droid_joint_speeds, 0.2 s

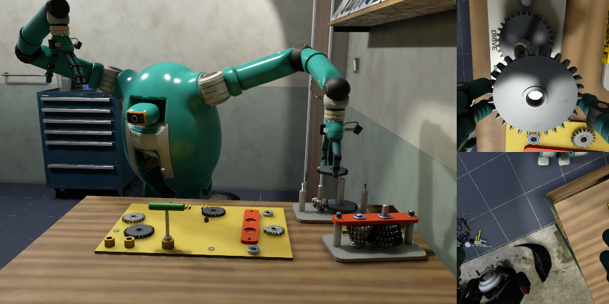R joints 107 72 -46 115 126 -115 -11, 315 -198 402, 0 0 -100, 0 100 0, 126, tips 0 -75 146, 12 74 147, -12 74 147. L joints 85 136 -105 93 -68 72 -7, 144 692 164, 0 0 -100, 91 42 0, 82, tips 0 53 145, 12 -47 147, -12 -46 147. Torso joints 480. Base. Camera 1348 933 507, -87 -42 -24, -44 90 1

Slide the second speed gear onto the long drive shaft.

[0.00, 0.00, 0.00, 0.00, 0.00, 0.00, -0.01, 0.00, 0.000, 0.000, 0.000, 0.000, 0.000, 0.000, 0.000, 0.000, 0.000, 0.15, 0.05, -0.33, -0.37, 0.07, -0.04, -0.44, 0.47, 0.000, 0.000, 0.000, 0.000, 0.000, 0.000, 0.000, 0.000, 0.000, -0.001, 0.000, 0.000, 0.00]
